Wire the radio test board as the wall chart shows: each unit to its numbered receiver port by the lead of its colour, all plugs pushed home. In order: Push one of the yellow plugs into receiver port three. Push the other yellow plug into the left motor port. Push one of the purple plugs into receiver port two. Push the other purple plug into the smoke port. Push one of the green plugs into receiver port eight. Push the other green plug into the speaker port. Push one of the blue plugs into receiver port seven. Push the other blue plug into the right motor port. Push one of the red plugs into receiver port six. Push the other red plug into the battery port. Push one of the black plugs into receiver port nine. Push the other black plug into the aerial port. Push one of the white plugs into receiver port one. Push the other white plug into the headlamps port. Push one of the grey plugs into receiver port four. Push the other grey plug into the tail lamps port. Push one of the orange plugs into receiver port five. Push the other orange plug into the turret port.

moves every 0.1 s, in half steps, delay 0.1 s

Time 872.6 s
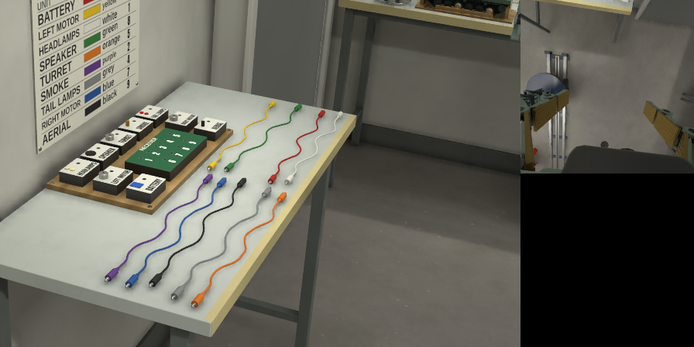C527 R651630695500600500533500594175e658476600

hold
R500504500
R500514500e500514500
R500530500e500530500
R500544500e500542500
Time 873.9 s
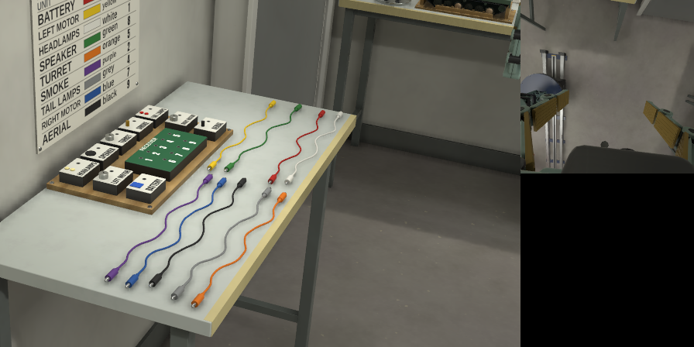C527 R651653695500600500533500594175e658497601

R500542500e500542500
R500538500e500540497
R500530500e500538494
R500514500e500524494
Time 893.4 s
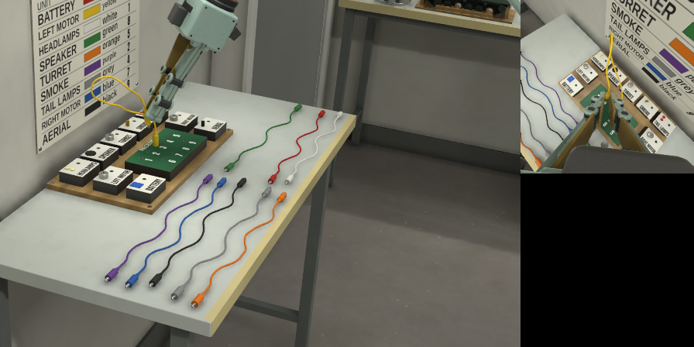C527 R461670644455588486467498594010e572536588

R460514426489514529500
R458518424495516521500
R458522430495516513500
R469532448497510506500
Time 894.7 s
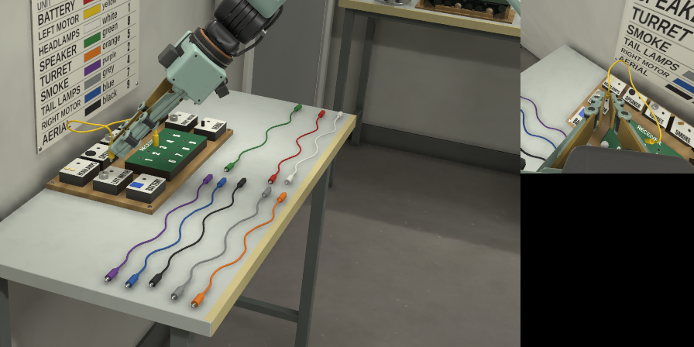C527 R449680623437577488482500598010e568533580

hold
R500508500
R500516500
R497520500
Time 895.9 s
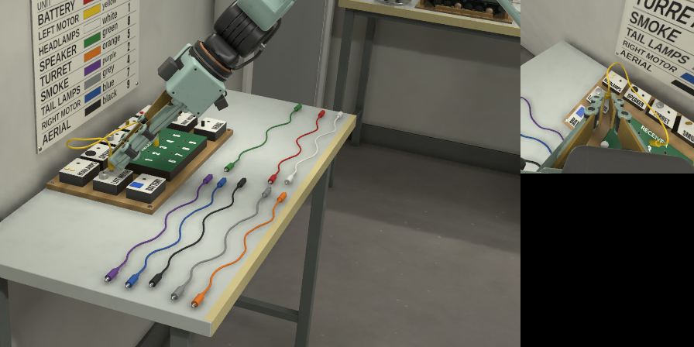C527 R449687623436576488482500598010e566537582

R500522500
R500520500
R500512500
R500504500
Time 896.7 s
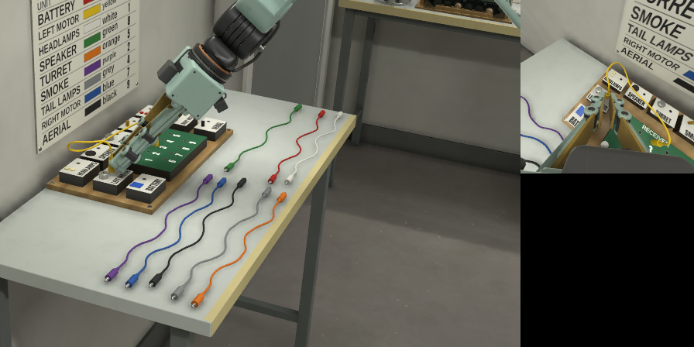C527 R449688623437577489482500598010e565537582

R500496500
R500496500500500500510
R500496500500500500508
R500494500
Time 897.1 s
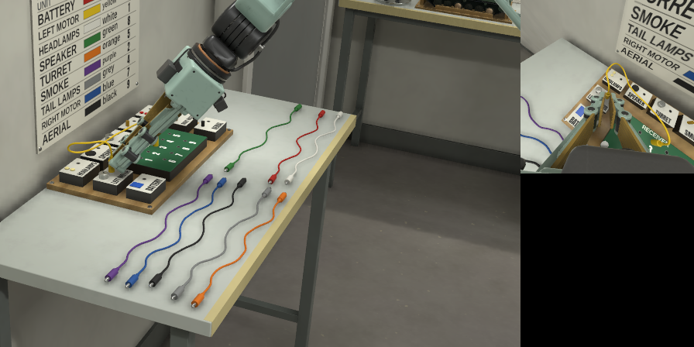C527 R448687622437577489482500598020e565537581

R507480502
R511458501
R521430502500496497500
R525422504500492492500
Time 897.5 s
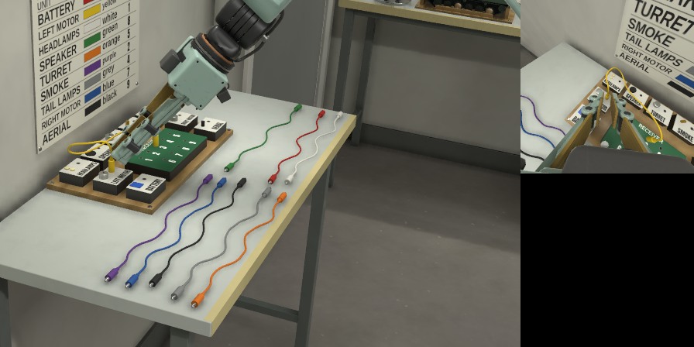C527 R451679623438577488481500598018e570531580

R528432504502486485500
R525456504505482479500
R524472503507478475504
R525476501510474469500
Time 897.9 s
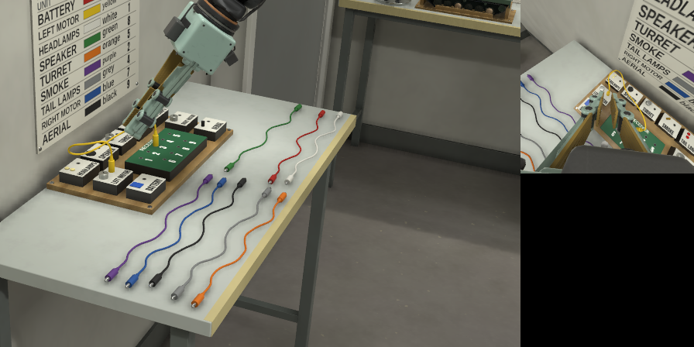C527 R457668624449585485470499595018e573526577

R527482503513470464500
R530488503518466460500
R534494502523462454500
R538500498529458452500
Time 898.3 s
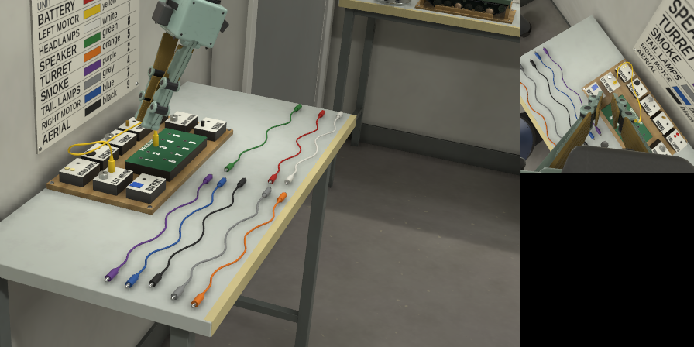C527 R463664624477596487447499585022e568529573

R538504498535456452500
R543508496540454455500
R543514494545454457500
R544524492549456461500
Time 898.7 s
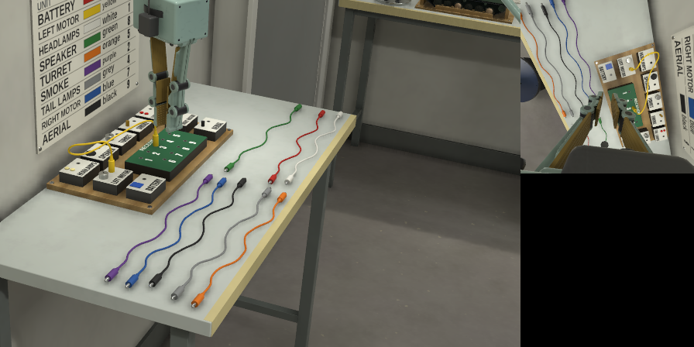C527 R472666623507599510422499563022e559530563

R543532491551458464500
R543542491548460470500
R539554492541466479500
R533560495529476487500
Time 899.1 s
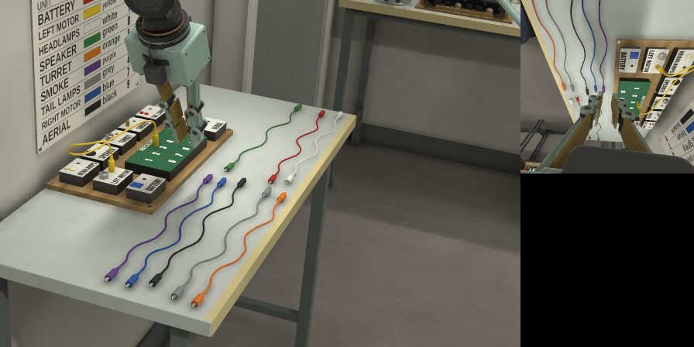C527 R481674622517589543408499539022e554529549

R520558495515488492500
R507548496
R501530499
R500516497
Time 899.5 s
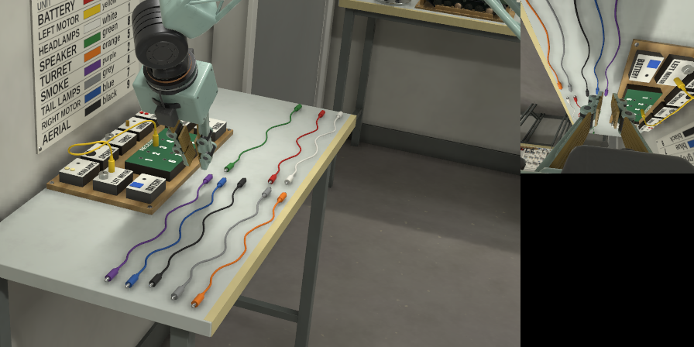C527 R484684621518585550406500534022e550532547

R500504500
R500502500500500500500
hold
R500500500
hold
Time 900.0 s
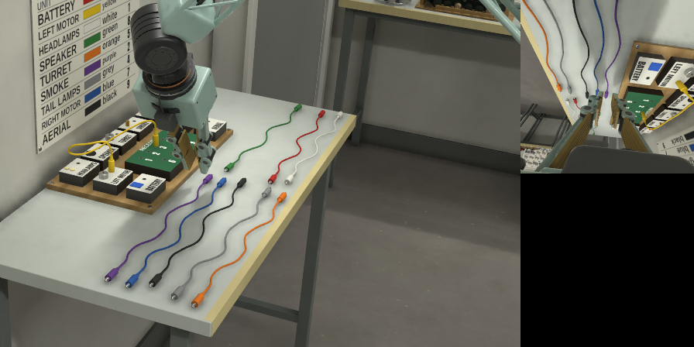C527 R484685621518585550406500534022e549533548

hold
R502502509509500498500
R508506517519500494500
R510516523529500490500
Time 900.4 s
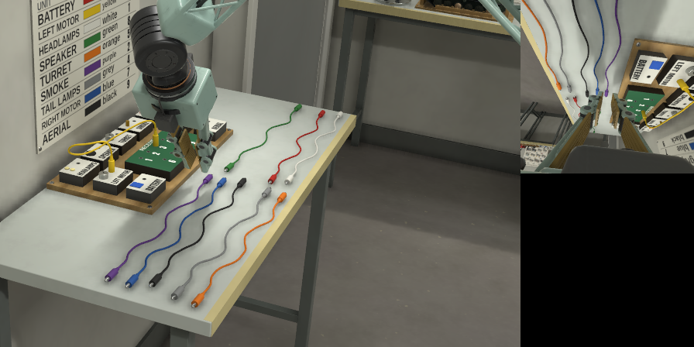C527 R485685623520582554406500534022e548534547

R513524529536500486500
R513534532540502485500
R511536530540500485500
R506538522535500488500
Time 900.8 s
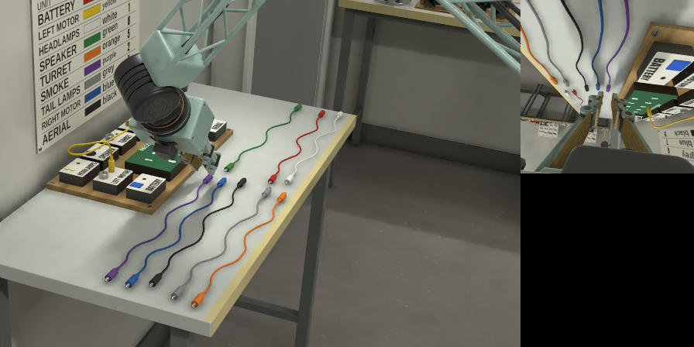C527 R487691630527564572406500535022e537547545

R505536512527500491500
R503530506517498495500
R501522501509498498500
R500512500
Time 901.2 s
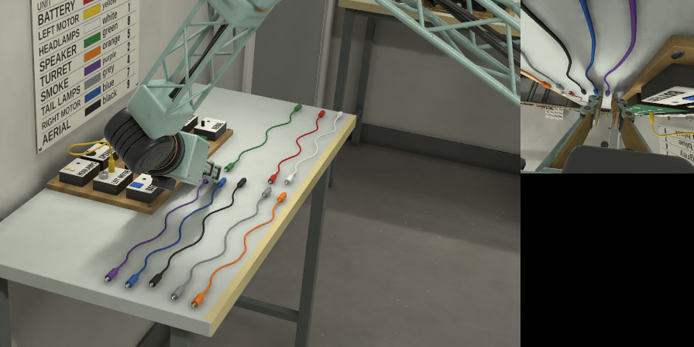C527 R488697631529553579406500534022e530557543

R500506500501500499500
hold
R500502500500500500490
R501502501499500501490
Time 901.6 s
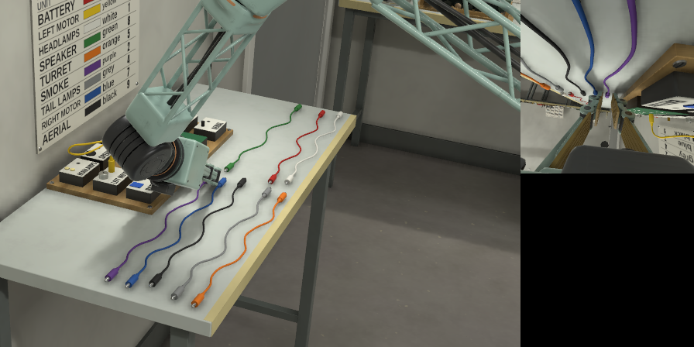C527 R488698631529552580406500534022e530558543

R501502501499500501490
R501502501500500500490
R500502500500500500487
hold
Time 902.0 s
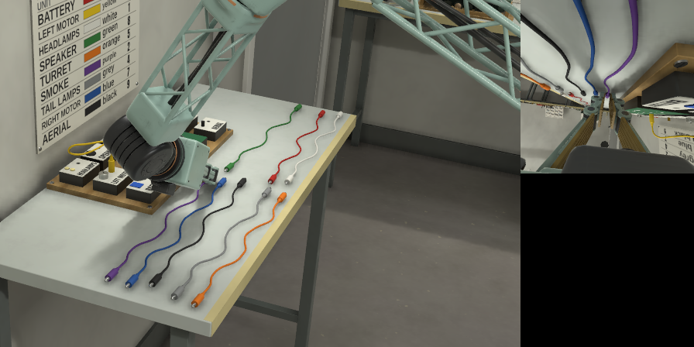C527 R488698631529552580406500534011e530558543

hold
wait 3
R500480500
R500456500
R496424501497502500500
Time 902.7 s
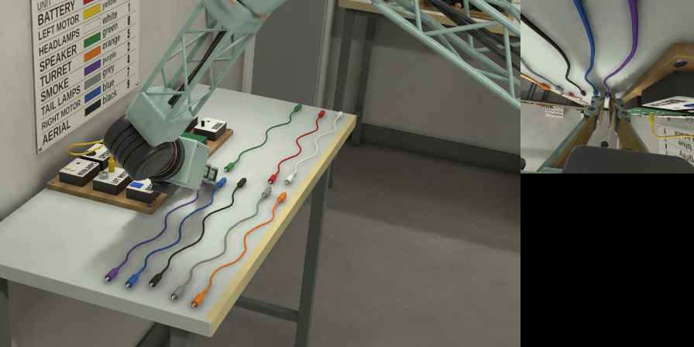C527 R488695631529552580406500534010e531555543

R488408505496506501500
R474404510488522505500
R461412517480538510500
R458434522472550514500
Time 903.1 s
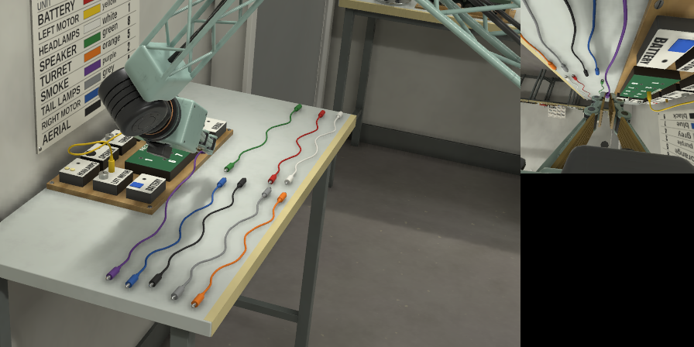C527 R484676632534558574410499543010e537547545

R461452522471552518500
R463468525473554524500
R468474527475556529500
R472482528477558531500
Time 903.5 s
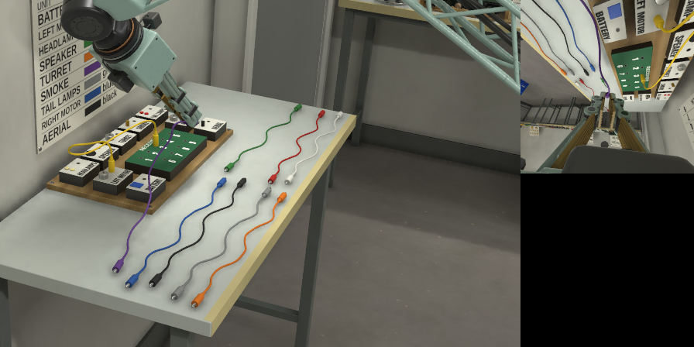C527 R476666637547577543433500575010e537557560

R476490527478558536500
R479494524483560537500
R482496522485560540500
R484496518489560542500
